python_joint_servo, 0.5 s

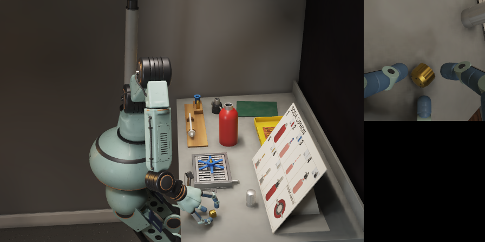R joints 78 43 111 66 56 -89, 229 -410 31, 63 20 -75, 61 -72 32, 43, tips 0 -30 146, 26 15 147, -26 15 146. Torso joints 278. Base. Camera 169 -1586 1124, -1 85 -52, 100 -1 -5
arm.servo_j([1.355, 0.743, 1.929, 1.155, 0.970, -1.556])
arm.gripper.move(0.043)
arm.move_thumb(0.000, -0.030, 0.146)
arm.move_index(0.026, 0.015, 0.147)
arm.move_middle(-0.026, 0.015, 0.146)
torso.move(0.278)
base.move(0.000, 0.000, 0.000)

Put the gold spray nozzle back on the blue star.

arm.servo_j([1.338, 0.757, 1.930, 1.176, 0.960, -1.569])
arm.gripper.move(0.025)
arm.move_thumb(0.000, -0.022, 0.146)
arm.move_index(0.016, 0.009, 0.146)
arm.move_middle(-0.018, 0.011, 0.146)
